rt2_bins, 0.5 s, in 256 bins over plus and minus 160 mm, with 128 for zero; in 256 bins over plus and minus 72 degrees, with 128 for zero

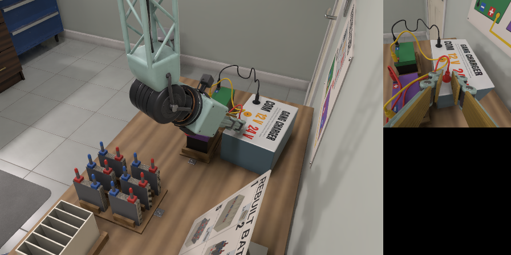R 559 -637 146, 72 -33 -62, -41 -91 0, 23. Base. Camera -142 -784 715, 71 28 -64, 38 -92 2

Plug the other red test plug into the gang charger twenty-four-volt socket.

0 125 130 134 128 128 128 204 128 128 128
